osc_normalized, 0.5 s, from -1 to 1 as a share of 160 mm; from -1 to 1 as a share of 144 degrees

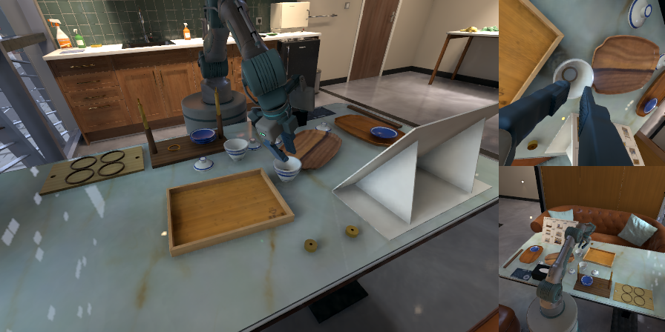R 660 -232 852, 2 41 -91, 4 91 41, 21. Base. Camera 988 -703 1187, -60 57 -56, 71 71 -3

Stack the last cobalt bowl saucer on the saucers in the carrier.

[0.149, 0.843, -0.063, 0.016, -0.003, -0.087, 0.53, 0.000, 0.000, 0.000]
